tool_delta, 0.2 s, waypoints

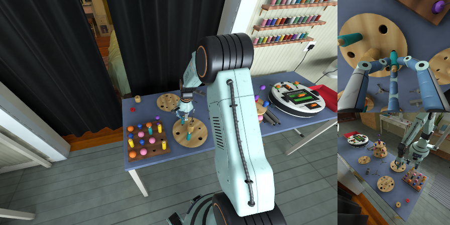R 91 648 546, -1 100 0, -18 0 98, 17, tips 0 -16 146, 15 8 146, -14 8 146. Base. Camera 745, 0 74 67, 100 0 0

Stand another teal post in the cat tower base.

R500500509500500500485t500510495i487492493m514493493
